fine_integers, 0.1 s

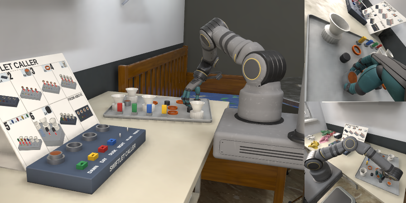R 346 -362 27, 0 0 -100, 65 76 0, 29, tips 13 18 105, 20 58 106, 6 59 105. Base. Camera 73 1064 395, 30 -92 -24, -95 -31 1
34556,-36220,2721,10848,29482,24,2851,1283,1766,10472,2031,5825,10552,554,5929,10487,0,0,0

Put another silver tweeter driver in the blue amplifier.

35049,-34510,5877,10843,29477,-1,1263,1394,3264,10116,1969,5264,10408,553,5481,10347,1,16,-1
